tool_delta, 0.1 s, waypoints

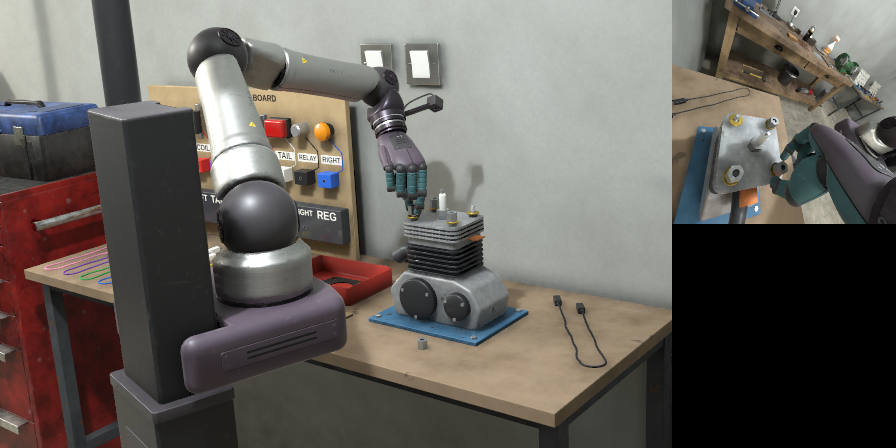R 109 430 1675, 0 100 0, 28 0 -96, 15, tips 16 26 124, 15 68 125, 7 45 68, -10 41 60, -22 40 54. Base. Camera 1451, -2 26 97, 100 7 0

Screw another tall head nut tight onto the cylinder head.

R500500498500500452499t499500500i499500500m500500502r500500502l500498502 B500501500
